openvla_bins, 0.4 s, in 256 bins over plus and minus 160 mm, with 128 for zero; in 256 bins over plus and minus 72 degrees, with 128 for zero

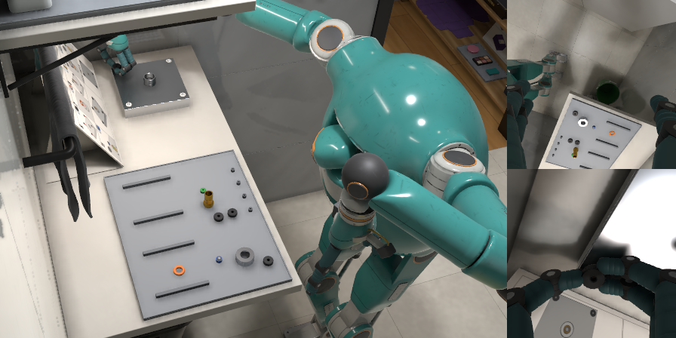R -385 -281 2013, -6 67 74, 78 49 -38, 12, tips 0 -15 129, 12 13 130, -12 13 130. L 158 169 1260, -5 67 74, -76 45 -47, 126, tips 0 75 145, 12 -74 147, -12 -74 147. Base. Camera 1350, 6 -68 -74

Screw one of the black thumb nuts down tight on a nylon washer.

129 128 129 123 189 195 0 128 128 128 128 128 128 128 128 128 128 128 128 128 128 128 255 128 128 128 128 128 128 128 128 128 128 128 128
